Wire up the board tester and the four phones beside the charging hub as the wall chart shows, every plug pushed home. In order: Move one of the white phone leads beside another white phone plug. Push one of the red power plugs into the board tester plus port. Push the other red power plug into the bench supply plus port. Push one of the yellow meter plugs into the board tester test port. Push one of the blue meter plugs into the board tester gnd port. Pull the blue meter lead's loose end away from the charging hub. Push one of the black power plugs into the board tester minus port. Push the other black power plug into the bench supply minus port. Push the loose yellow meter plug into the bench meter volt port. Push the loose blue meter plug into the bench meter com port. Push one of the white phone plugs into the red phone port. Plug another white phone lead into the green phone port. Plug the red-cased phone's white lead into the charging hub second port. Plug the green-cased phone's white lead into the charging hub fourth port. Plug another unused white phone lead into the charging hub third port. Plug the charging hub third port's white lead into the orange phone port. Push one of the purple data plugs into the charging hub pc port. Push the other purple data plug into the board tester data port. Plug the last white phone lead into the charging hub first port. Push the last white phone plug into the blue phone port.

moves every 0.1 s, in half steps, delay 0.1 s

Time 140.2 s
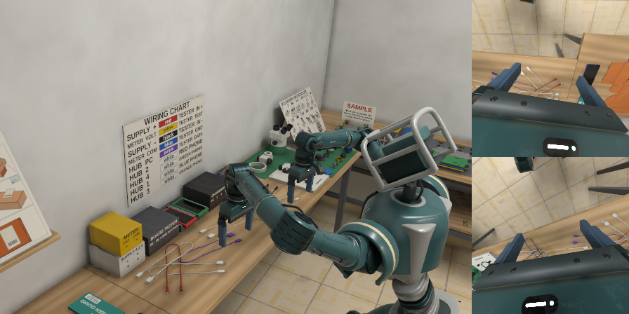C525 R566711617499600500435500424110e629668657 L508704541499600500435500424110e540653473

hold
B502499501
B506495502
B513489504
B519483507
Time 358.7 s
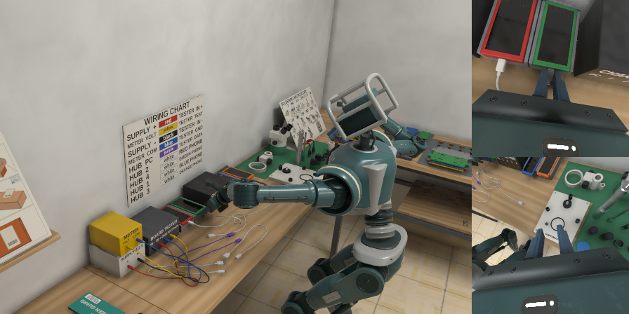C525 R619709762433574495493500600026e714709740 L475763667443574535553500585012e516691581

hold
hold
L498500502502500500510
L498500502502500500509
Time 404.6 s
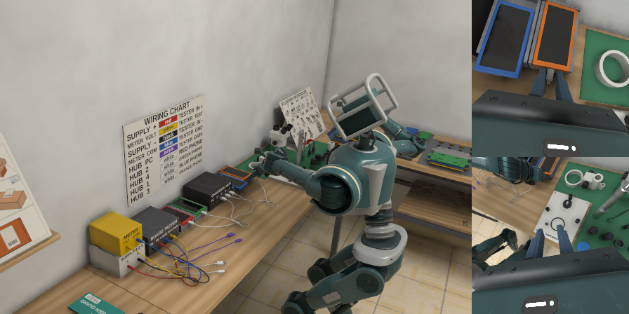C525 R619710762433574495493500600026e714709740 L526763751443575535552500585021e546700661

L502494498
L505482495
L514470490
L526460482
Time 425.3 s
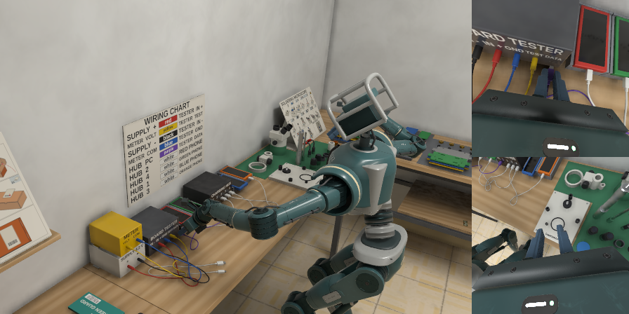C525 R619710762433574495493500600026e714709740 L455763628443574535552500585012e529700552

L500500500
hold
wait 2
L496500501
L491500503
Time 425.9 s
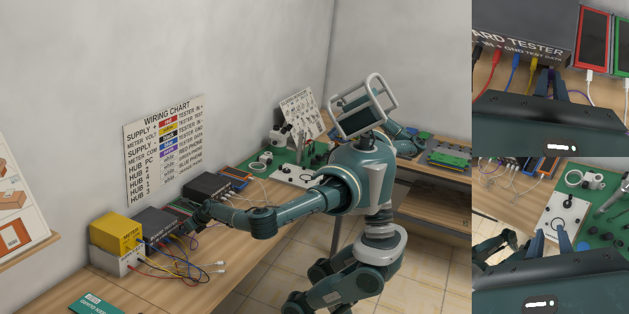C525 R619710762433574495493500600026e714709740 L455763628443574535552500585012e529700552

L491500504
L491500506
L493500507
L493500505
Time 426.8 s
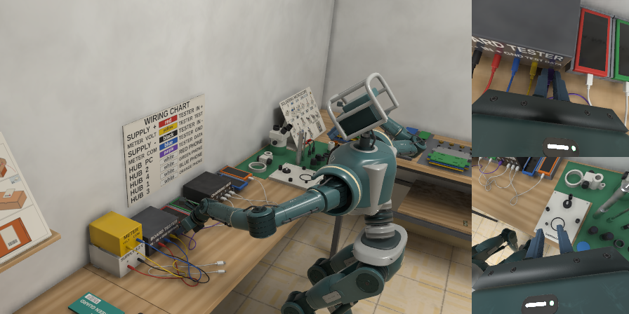C525 R619709762433574495493500600026e714709740 L453763629444575535552500585012e528700554

L486504510503500505500
L484504511
L486504510
L489504506
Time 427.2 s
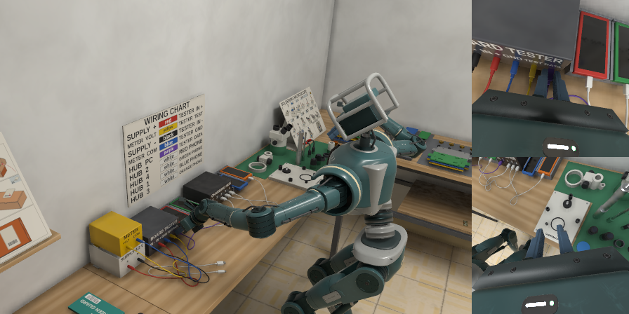C525 R619709762433574495493500600026e714709740 L452763630442574535552500585012e527700555

L491504504
L496502501500500500500
L500502500
L502500498498500500500
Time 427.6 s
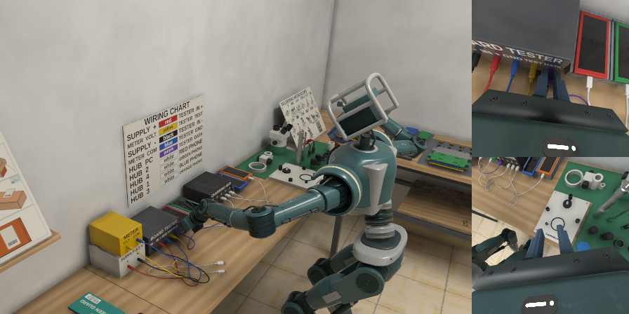C525 R619710762433574495493500600026e714709740 L452763630443574535552500585012e527700555

hold
hold
L502500498
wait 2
L502500498500500498510
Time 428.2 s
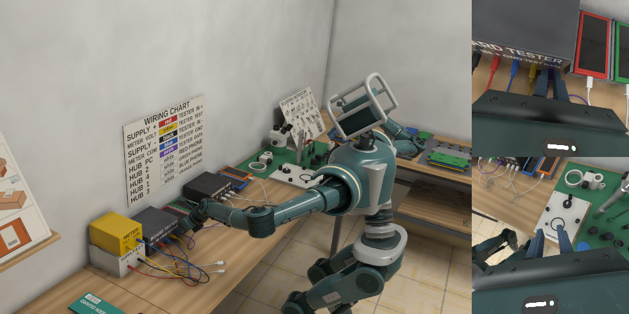C525 R619710762433574495493500600026e714709740 L452763630443574535552500585012e528700554

L502500498500500498509
hold
hold
L502494498
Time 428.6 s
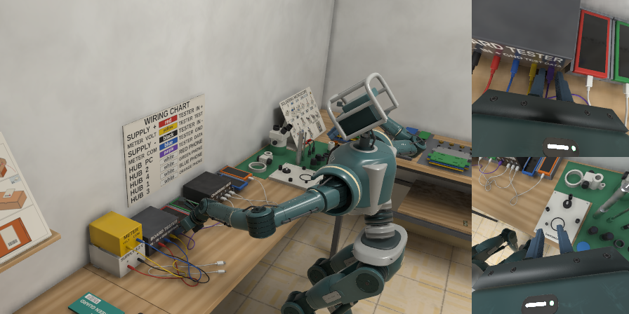C525 R619709762433574495493500600026e714709740 L452763629443575535552500585021e528700554

L507482495
L516470491
L527460485
L530460481
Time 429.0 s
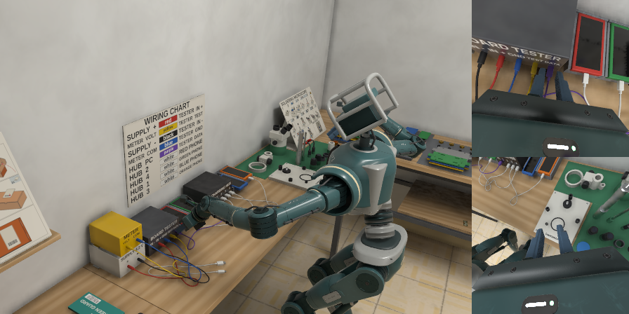C525 R619710762433574495493500600026e714709740 L455758628443574535552500585021e529699552

L526468482
L516482489
hold
hold
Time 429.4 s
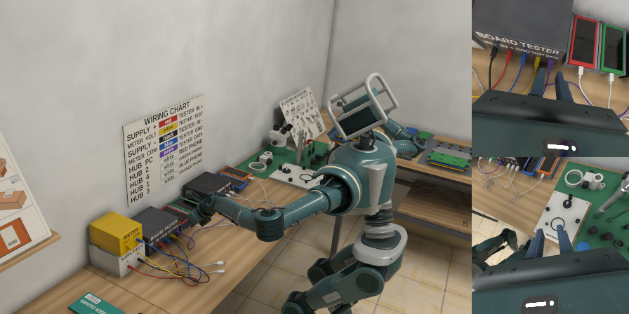C525 R619710762433574495493500600026e714709740 L459752625443574535552500585021e534697546

L500500500
hold
L500500500500504500505
L502500498500510500500
L507500495500522500500
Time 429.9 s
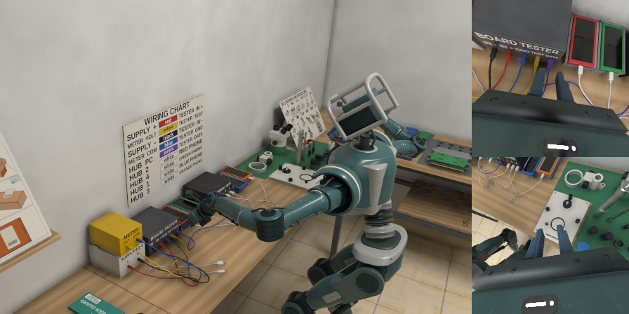C525 R619710762433574495493500600026e714709740 L460752625444574536554500584026e534697546

L512498492500536500500
L515498486500548498500
L517498485500554498500
L519498485500558500500
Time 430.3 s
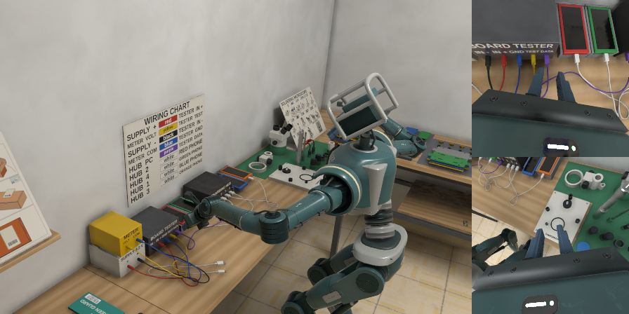C525 R619710762433574495493500600026e714709740 L462752623457575550576500565026e537697543

L521498483500562500500
L521496483502564500500
L523496484502564500500e483498513
L524496482502564500500
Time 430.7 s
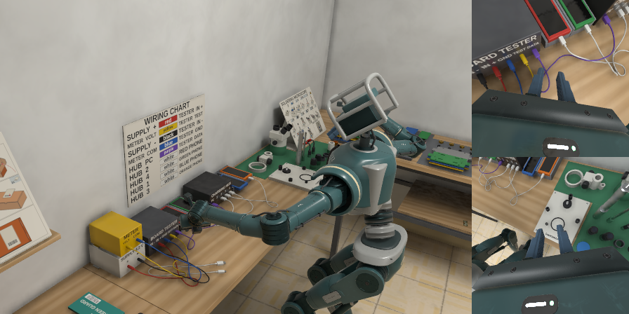C525 R619709762433574495493500600026e714709740 L467752619483575564597500526026e538697542

L522494478502564500500
L523498476500564498500
L523498476500564498500
L523498474500564500500
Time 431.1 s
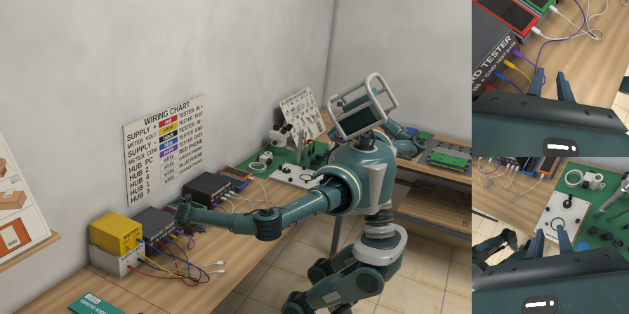C525 R619709762433574495493500600026e714709740 L472751614515574566598500478026e532698548

L521498471500564500500
L519498471500564500500
L519500471498564500500
L519502471498564500500
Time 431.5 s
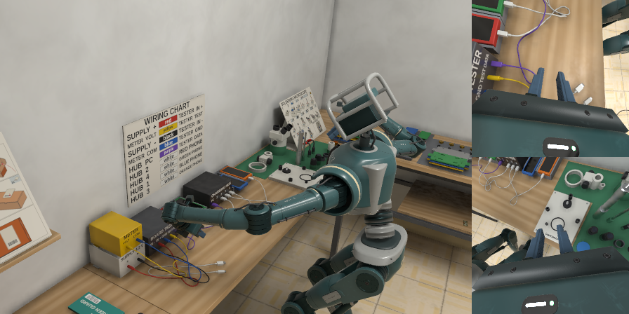C525 R619710762433574495493500600026e714709740 L476750608543574552577501436026e525699558

L517504471498562500500
L516504468500562500500e479496551
L516506468500562500500e479490547
L517512462498550500500e490486525
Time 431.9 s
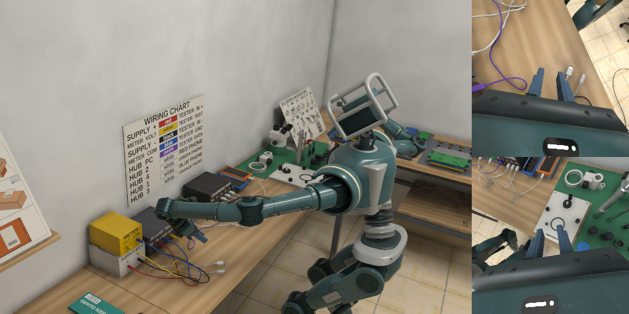C525 R619710762433574495493500600026e714709740 L480751602561574527540501408026e519700570

L525528450498528500500
L526538446
L520534459
L512522480
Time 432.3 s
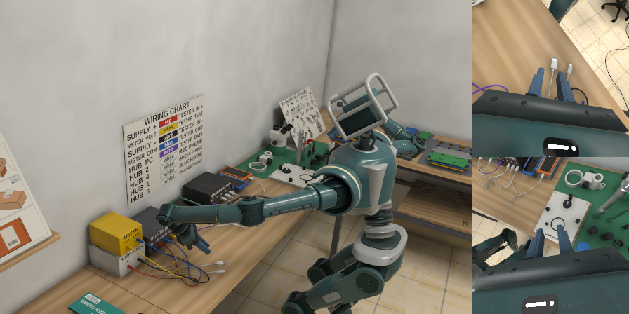C525 R619709762433574495493500600026e714709740 L485757592565574515523500403026e520699568

L505510493
L501504496
hold
hold
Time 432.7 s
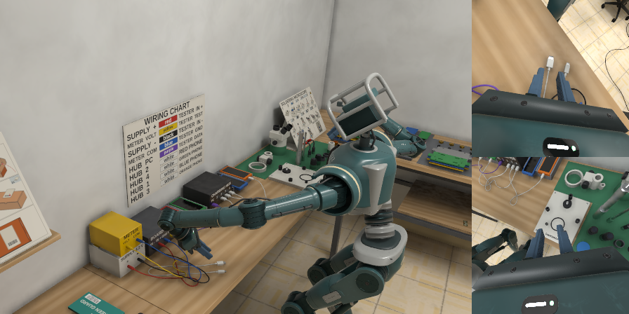C525 R619710762433574495493500600026e714709740 L486759590565575515523500403026e521700566

hold
L510508502
L519516505
L529526507
L537532509
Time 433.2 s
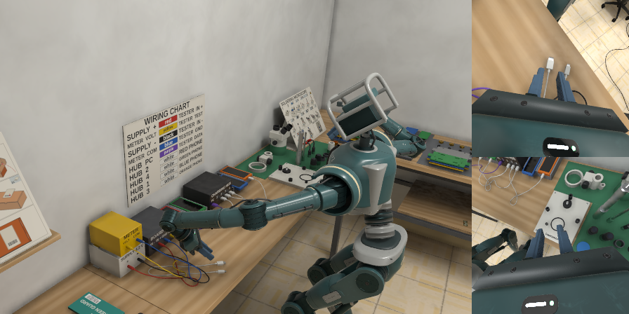C525 R619710762433574495493500600026e714709740 L489762591565575515523500403026e523700562

L533532508
L521528506
L512524502
L508520501
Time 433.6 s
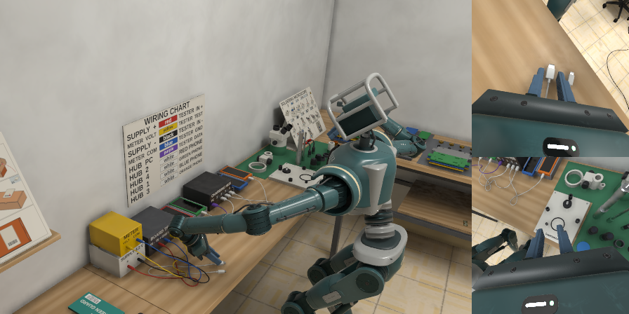C525 R619710762433574495493500600026e714709740 L495768592565575515523500403026e525701559

L504512501
hold
hold
L500506500500500498474
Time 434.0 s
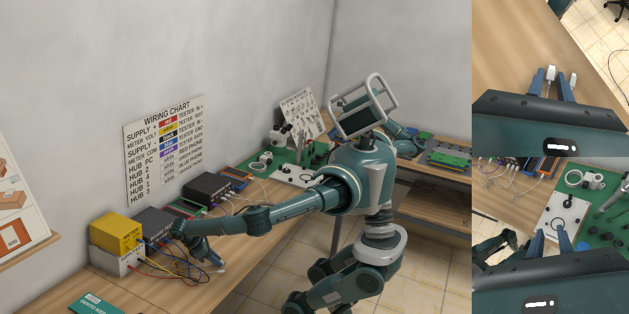C525 R619710762433574495493500600026e714709740 L495770592565575516523500403026e525702559

hold
hold
hold
hold
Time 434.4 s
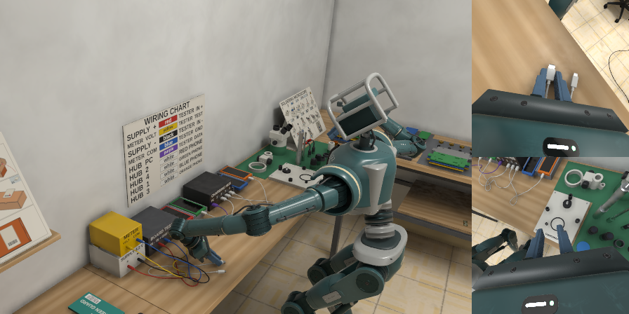C525 R619710762433574495493500600026e714709740 L495770593565574516523501403016e524702560

hold
L503494494
L507480497
L522466512500490502500
L540462525500480502500
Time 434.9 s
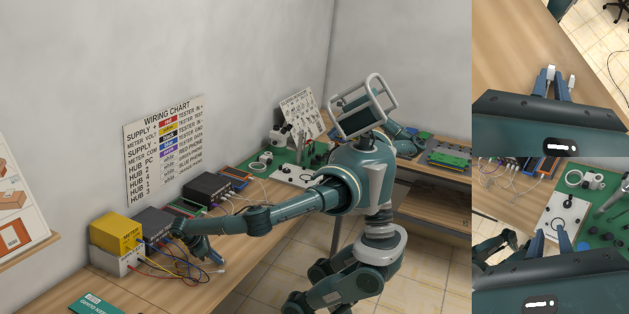C525 R619710762433574495493500600026e714709740 L496767593565574516524500403016e525701558

L556470537500472500500
L565478544500468498500
L566482552500468498500
L563482558502468500500
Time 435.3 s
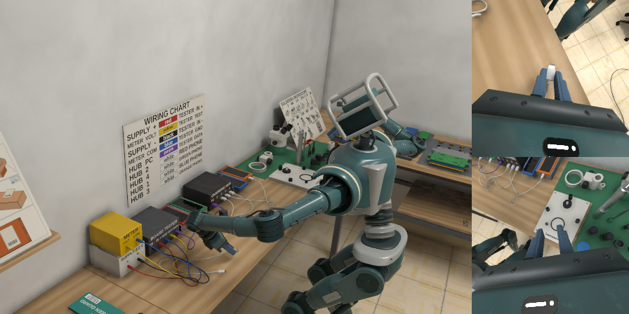C525 R619709762433574495493500600026e714709740 L509761601560575529544500410016e533698547

L555482565502466500500
L550482570500462498500
L545482575500460498500
L542482574500462500500
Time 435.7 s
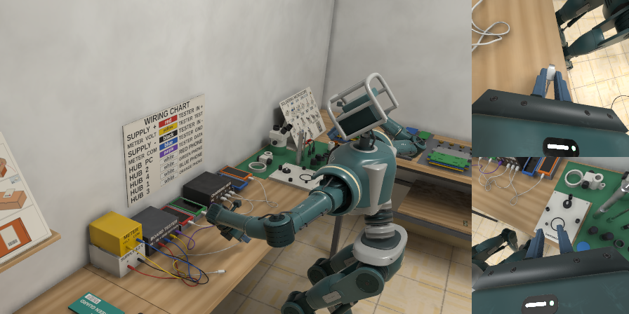C525 R619709762433574495493500600026e714709740 L520758616551574543566499424016e541697540

L538482574500464500500
L532484569502466500500
L521488553502476500500
L512494533500484500500
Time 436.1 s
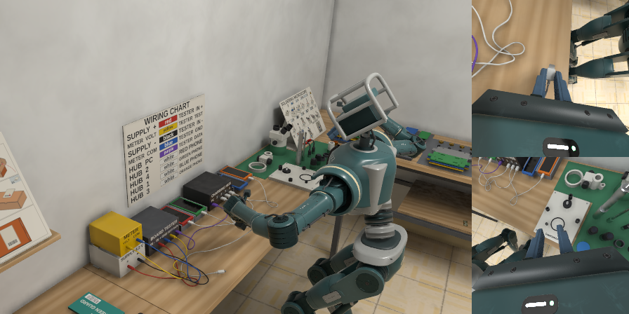C525 R619710762433574495493500600026e714709740 L528754632537574556583500445016e543697538

L507498516500492500500
hold
hold
hold
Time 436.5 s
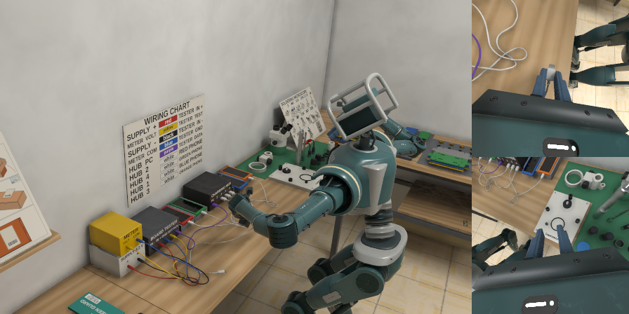C525 R619709762433574495493500600026e714709740 L529753634535574557585500448016e543697538

hold
L500496512500492500500
L501492529500484500500
L503484551500470502500
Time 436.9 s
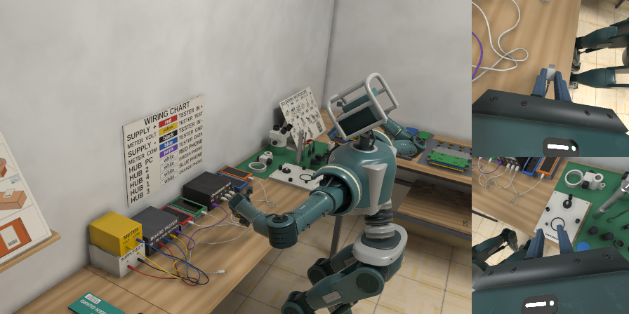C525 R619709762433574495493500600026e714709740 L529753636533574558587500451016e543697538

L502478569500456502500e481494515
L499476575500448502500e471492523
L497480571500448500500e464492530
L492482568500450500500
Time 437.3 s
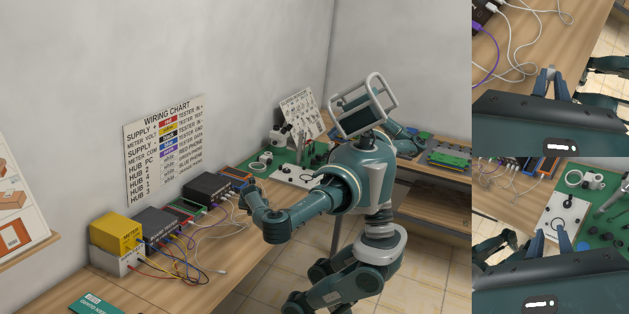C525 R619710762433574495493500600026e714708739 L529749650512575565598500481016e539696541

L486484567500448500500
Re500498500 L479488569500446500500e447506568
L462496576502442500500
L445502580502438500500
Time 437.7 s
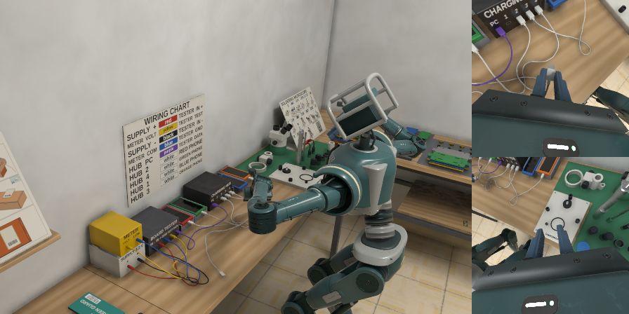C525 R619709762433574495493500600026e714709740 L525746665487575565598500519016e528695553

L434510574502436502500
L428518562500436502500
L423532553500436500500e473524607
L425544545500438500500e482520602
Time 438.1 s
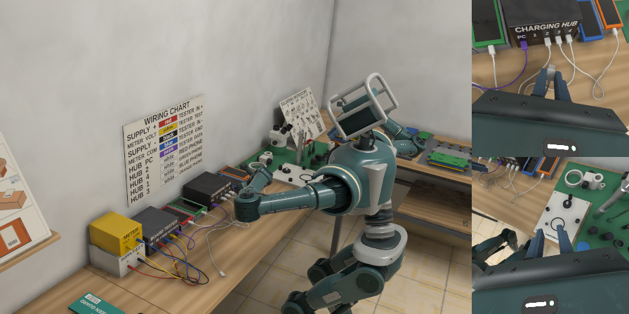C525 R619710762433574495493500600026e714709740 L509750682457575551576499565016e516701581

L436548531500446502500e489518581
L450546519500460502500
L461546515500478500500
L469542515
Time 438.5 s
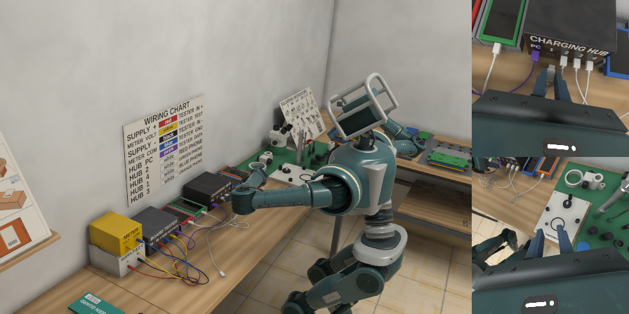C525 R619709762433574495493500600026e714709740 L499758687444574537554499584016e515704594

L478526510498498500500
L484510507
L491504504
L496502501
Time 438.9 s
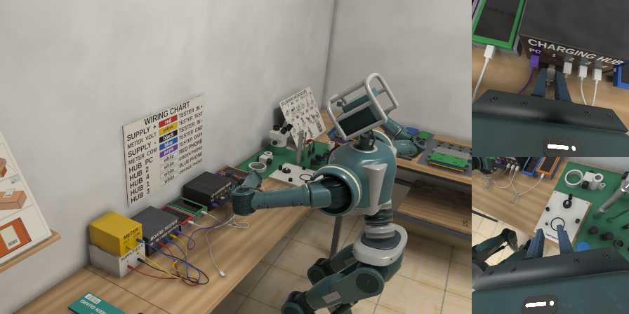C525 R619710762433574495493500600026e714709740 L494763689443575535552500585016e515707598

hold
L498500500
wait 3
L495500503
L491500504
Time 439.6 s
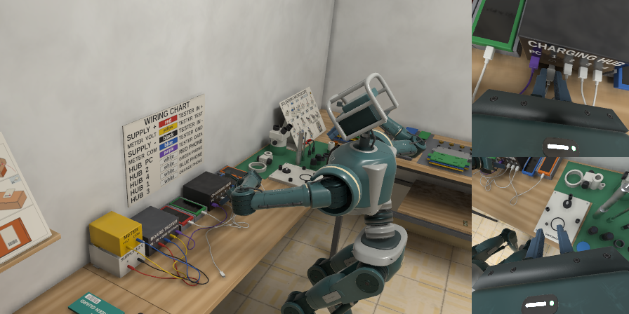C525 R619710762433574495493500600026e714709740 L494763689443575535552500585016e515708598

L489500506
L489500506
L491500506
L491500504
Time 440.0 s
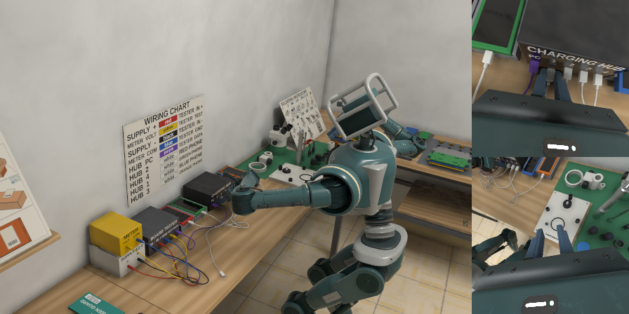C525 R619709762433574495493500600026e714709740 L491763691443575535552500585016e515708599

hold
L493500503
hold
L493500503502500502500
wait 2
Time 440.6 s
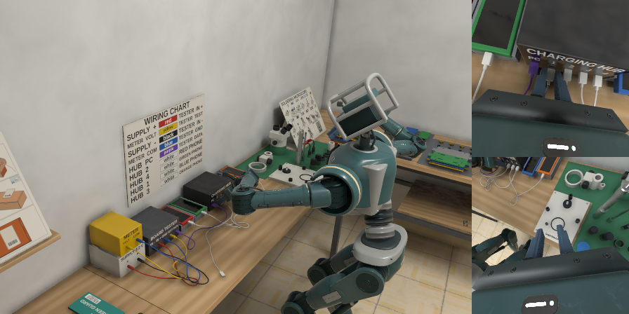C525 R619709762433574495493500600026e714709740 L491763691444575535553500585016e515708599

L489502506502500502500
L484502509
L482504511503500505500
L479504513
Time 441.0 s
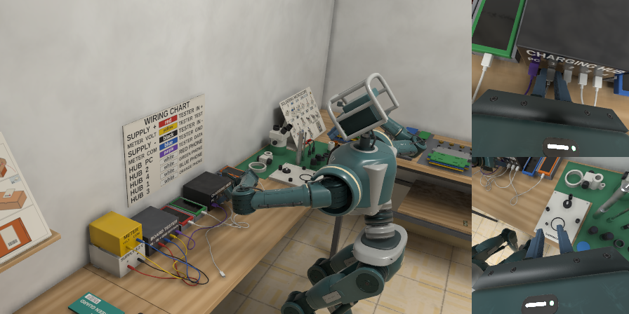C525 R619709762433574495493500600026e714709740 L490763691443575535553500585016e515708599

hold
hold
L489502504
L493502503500500500500
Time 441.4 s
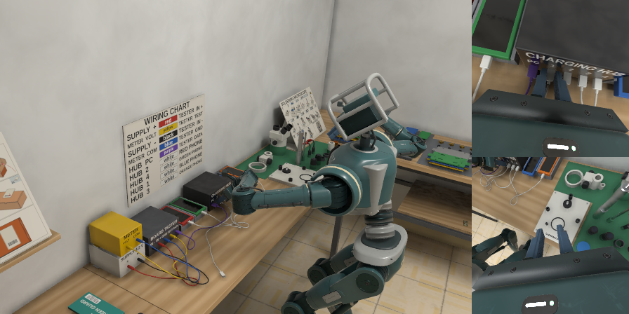C525 R619709762433574495493500600026e714709740 L490763692443574535552500585016e515708600

L498500502
L500500498500500500500
hold
hold
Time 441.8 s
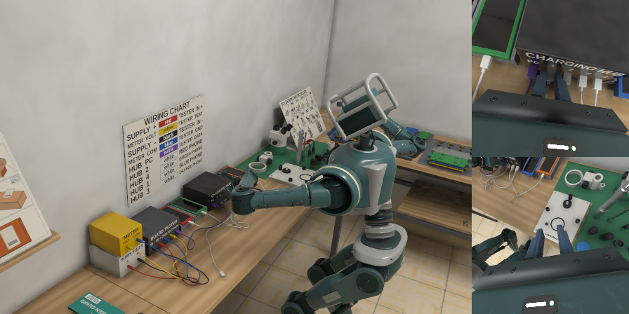C525 R619710762433574495493500600026e714709740 L490763692443574535552500585016e515708599

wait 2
L500500498500500500510
L500500498498500500509
Le499494504
L500500502500500500500
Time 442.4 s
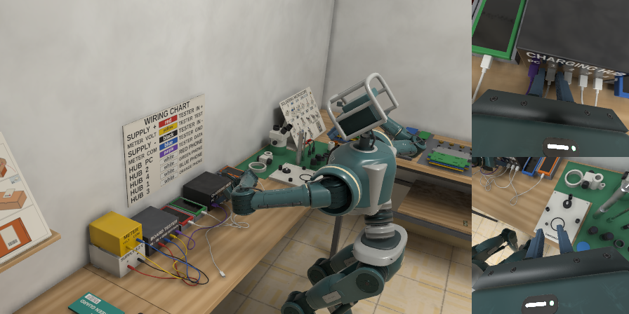C525 R619709762433574495493500600026e714709740 L490763691443574535552500585025e515708599

L502498500
L505488497
L509476494
L521464487
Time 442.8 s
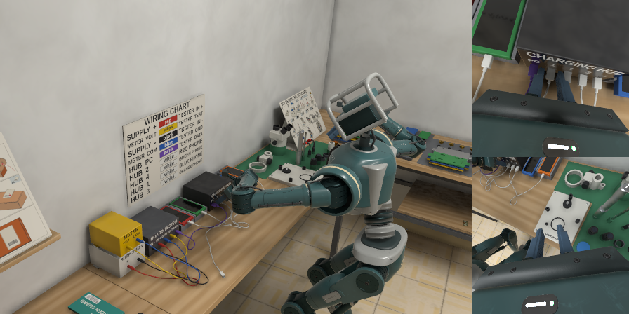C525 R619710762433574495493500600026e714709740 L490762691443574535552500585025e515707599

L530458481
L528464481
L521474485
L511486494e498484498
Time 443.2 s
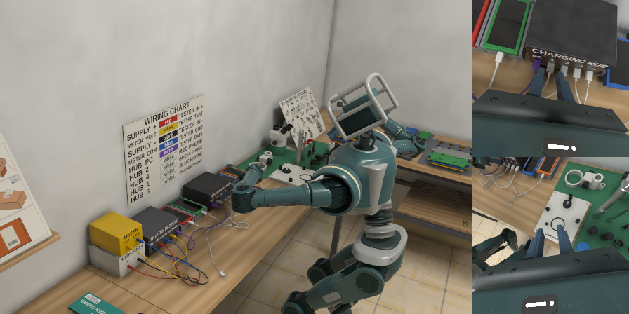C525 R619710762433574495493500600026e714709740 L496754688443574535552500585025e514704596

Le500492502
hold
hold
hold
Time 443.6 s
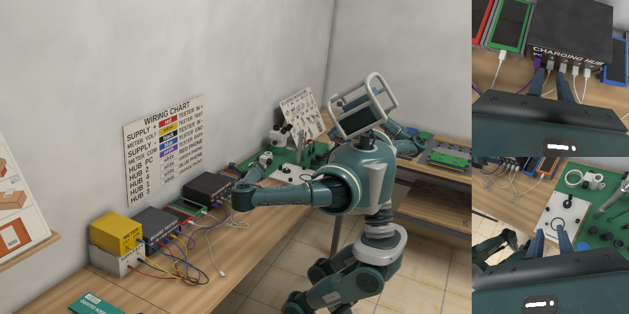C525 R619709762433574495493500600026e714708739 L497752687443574535552500585025e514702595

hold
L500500490500494500507
L498500477500486500500
L496498457500472500500
